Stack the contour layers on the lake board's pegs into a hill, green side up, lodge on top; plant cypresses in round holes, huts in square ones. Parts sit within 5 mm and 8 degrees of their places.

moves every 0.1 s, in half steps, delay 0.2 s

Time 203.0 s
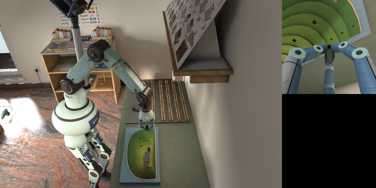C535 R497738491500600501589500546008t500489646i511506646m489507646e440620526

R502516427
R502516441
R502512462
R501506479
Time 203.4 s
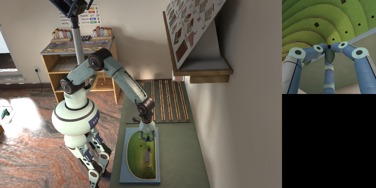C535 R498741476500600501589500546008t500489646i511506646m489507646e441626519

R501502491
R501502498498498499500
hold
hold
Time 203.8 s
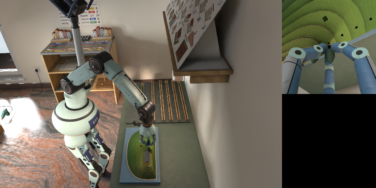C535 R498742472500600501589500546008t500489646i511506646m489507646e442629516

hold
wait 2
R500504500
R501508498
R501510498
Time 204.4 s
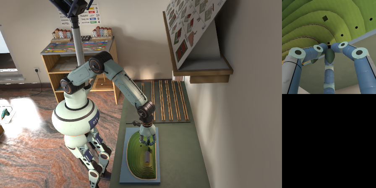C535 R498742472500600500588500547008t500489646i511506646m489507646e442629516

R501510498
R501510498
R501510498
R500510500
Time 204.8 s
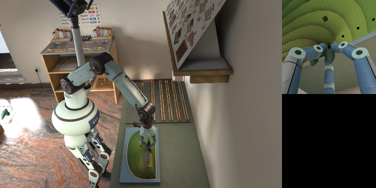C535 R498744471500600500588500547008t500489646i511506646m489507646e443630515

R500512500
R500512500i489495494m512496494
R500510500
R500508500
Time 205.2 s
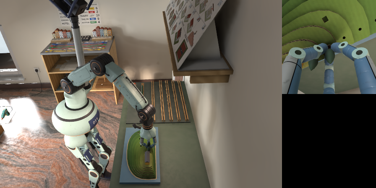C535 R498747471500600500588500547008t500489646i511506646m489507646e443631515

R500506500
hold
hold
Rt500505498i492496496m509496496
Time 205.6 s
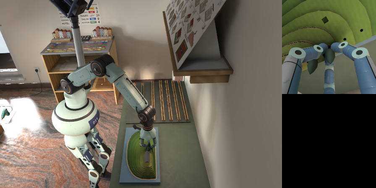C535 R498748471500600500588500547008t500489646i511506646m489507646e444633514

Rt500502499i497499499m503499499
Rt500499500i501501500m499501500
Rt500497500i503502500m497502500
Rt500496500i503502500m497502500
hold
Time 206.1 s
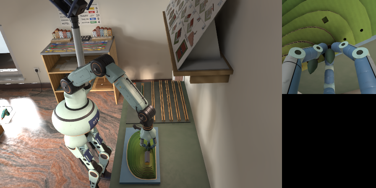C535 R498748471500600500588500547011t500488646i512507647m488508647e444632514

hold
hold
Rt500494500i505503500m495503500
R500498500t500489500i509505500m491505500
R500492500m491504500
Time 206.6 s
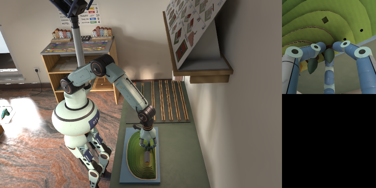C535 R498748471500600500588500547017t500484646i515508646m486509646e444632514

R500480500
R499470502
R499458506
R500450516
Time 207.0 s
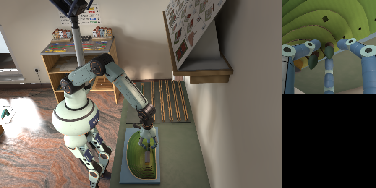C535 R498745471500600500588500547037t500474646i523513647m477513646e443631515

R498454538
R499464560
R498474582
R497484596
